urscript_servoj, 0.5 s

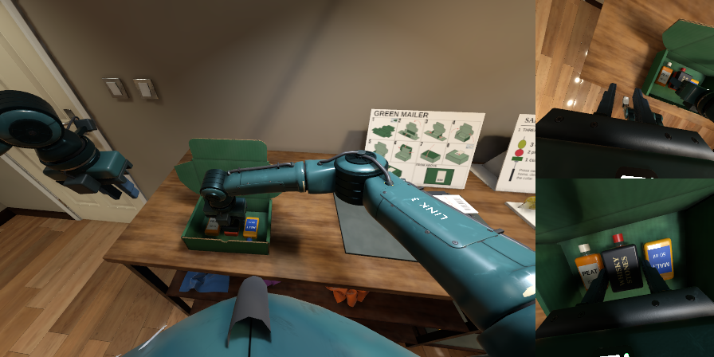R joints 80 -3 -101 76 70 -78 91, 462 86 41, 20 -3 -98, -14 -99 0, 58. L joints 96 73 -86 120 86 -88 49, 426 310 227, 26 0 -97, 1 -100 0, 30. Torso joints 496. Base. Camera 113 -6 531, 75 -5 -66, -7 -100 0
servoj([1.3880, -0.0539, -1.7564, 1.3239, 1.2206, -1.3614, 1.5907]) # right
rq_move(120) # right
servoj([1.6833, 1.2666, -1.4991, 2.1029, 1.4953, -1.5347, 0.8502]) # left
rq_move(185) # left
set_torso([0.496])
set_base([0.000, 0.000, 0.0000])

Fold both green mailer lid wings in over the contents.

servoj([1.4522, -0.0333, -1.6949, 1.3917, 1.2659, -1.4385, 1.6039]) # right
servoj([1.6846, 1.2664, -1.4982, 2.1028, 1.4962, -1.5357, 0.8502]) # left
set_base([0.000, 0.000, 0.0001])
